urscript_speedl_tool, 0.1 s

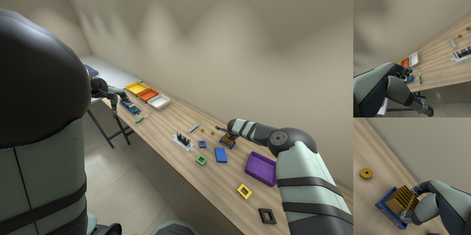R 345 625 464, -1 100 0, 69 1 73, 38, tips 13 14 104, 20 65 105, 5 65 105, -9 36 47. L -227 305 382, 0 100 0, -21 0 -98, 81, tips 13 10 103, 18 -89 104, 3 -89 105, -11 -90 102. Base. Camera 684, 0 69 73, 100 0 0

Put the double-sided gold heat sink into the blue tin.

speedl(in_tool([0.003, -0.002, 0.043, 0.00, 0.00, 0.00]), a=5) # right
rq_move(180) # right
set_thumb([0.000, 0.000, 0.000]) # right
set_index([0.000, 0.000, 0.000]) # right
set_middle([0.000, 0.000, 0.000]) # right
set_ring([0.000, 0.000, 0.000]) # right
speedl(in_tool([0.000, 0.000, 0.000, 0.00, 0.00, 0.00]), a=5) # left
rq_move(0) # left
set_thumb([0.000, 0.000, 0.000]) # left
set_index([0.000, 0.000, 0.000]) # left
set_middle([0.000, 0.000, 0.000]) # left
set_ring([0.000, 0.000, 0.000]) # left
set_base([0.000, 0.000, 0.00])
